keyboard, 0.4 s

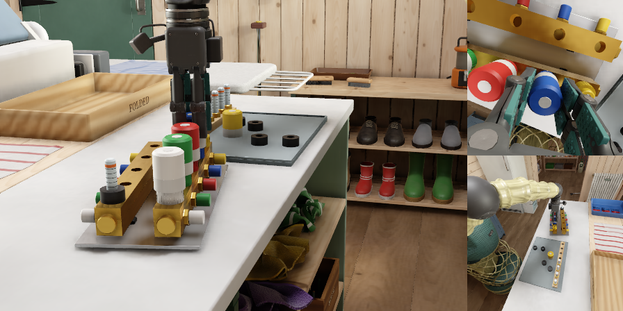R -68 242 1001, 1 100 -1, 11 0 99, 37. Camera 350, -1 28 96, 100 2 0

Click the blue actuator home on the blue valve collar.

> f8 x37
